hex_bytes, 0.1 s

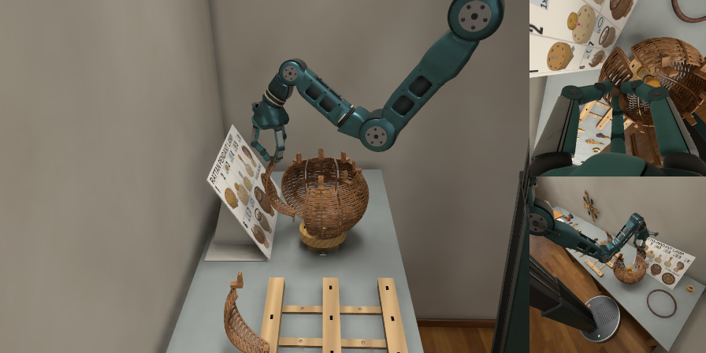R -16 567 1280, 2 100 0, 100 -2 -8, 14, tips 0 -18 152, 13 7 152, -12 7 152. Base. Camera 855, -3 44 90, 100 7 0

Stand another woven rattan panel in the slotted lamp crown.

80885783080A80C810FFC800800800800800800800800800800800800
